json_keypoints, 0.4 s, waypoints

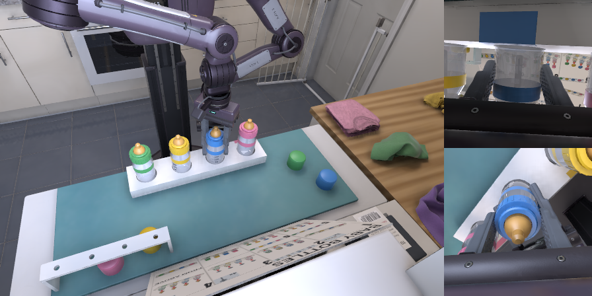R 399 48 137, -1 -1 -100, -70 -72 1, 53. L 400 48 76, 88 -27 -39, 30 95 1, 54. Base. Camera 905 -138 670, -63 26 -73, 35 94 3
{"right": {"points": [399.9, 49.1, 256.6, 424.5, 74.5, 136.3, 374.0, 22.3, 136.9]}, "left": {"points": [294.2, 80.4, 122.8, 411.0, 83.4, 76.4, 388.8, 12.3, 75.7]}, "base": [0.0, 0.0, 0.000]}

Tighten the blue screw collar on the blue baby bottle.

{"right": {"points": [399.9, 47.8, 256.0, 431.6, 45.9, 136.1, 368.8, 50.5, 136.0]}, "left": {"points": [293.6, 80.4, 123.3, 408.8, 78.6, 76.7, 389.5, 16.8, 76.5]}}
